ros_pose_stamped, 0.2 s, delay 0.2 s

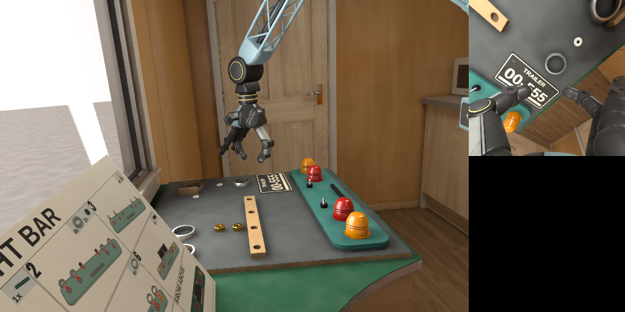R 744 -158 97, 0 0 -100, 80 -60 0, 57, tips 0 -40 164, 30 122 159, 0 40 168, -30 125 157. Base. Camera 549 847 381, 24 -94 -26, -97 -22 -9
pose: {position: {x: 0.7436, y: -0.1581, z: 0.0970}, orientation: {x: -0.894, y: -0.449, z: -0.001, w: 0.001}}
gripper: {position: 0.0567}
thumb: {thumb_x: 0.0000, thumb_y: -0.0403, thumb_z: 0.1644}
index: {index_x: 0.0303, index_y: 0.1221, index_z: 0.1593}
middle: {middle_x: 0.0000, middle_y: 0.0397, middle_z: 0.1676}
ring: {ring_x: -0.0303, ring_y: 0.1246, ring_z: 0.1570}
base: {forward: 0.0000, left: 0.0000, turn_left: 0.000}

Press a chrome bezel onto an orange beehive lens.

pose: {position: {x: 0.7830, y: -0.1455, z: 0.0741}, orientation: {x: -0.926, y: -0.377, z: -0.004, w: -0.002}}
gripper: {position: 0.0572}
thumb: {thumb_x: 0.0000, thumb_y: -0.0412, thumb_z: 0.1653}
index: {index_x: 0.0303, index_y: 0.1260, index_z: 0.1555}
middle: {middle_x: 0.0000, middle_y: 0.0390, middle_z: 0.1676}
ring: {ring_x: -0.0303, ring_y: 0.1239, ring_z: 0.1574}
base: {forward: 0.0001, left: 0.0000, turn_left: 0.000}
